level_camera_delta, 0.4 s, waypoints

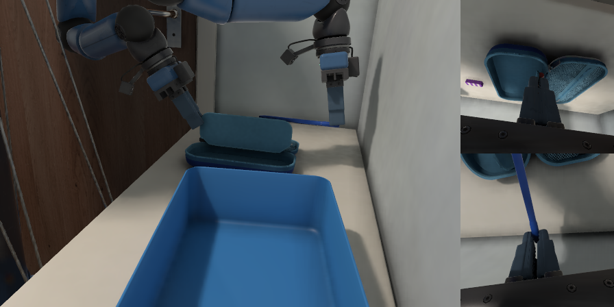R 218 212 764, 13 96 -25, 23 21 95, 8. L -60 241 807, 56 82 -12, 22 -1 98, 1. Base. Camera 317, 2 36 93, 100 -4 0

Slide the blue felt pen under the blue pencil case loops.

R492506490500497500492 L500500500500500500499 B500500500
